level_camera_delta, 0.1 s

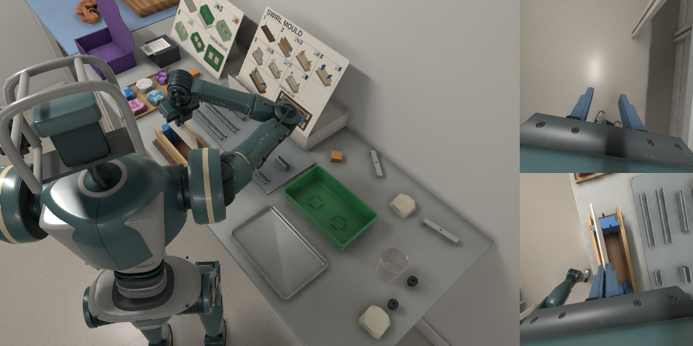R -252 875 862, -20 95 25, 78 0 62, 2. L -733 941 789, -17 94 30, 88 0 48, 45. Base. Camera 1087, 0 80 60, 100 -1 0

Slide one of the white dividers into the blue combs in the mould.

R500506500500500500498 L500500500 B500500500
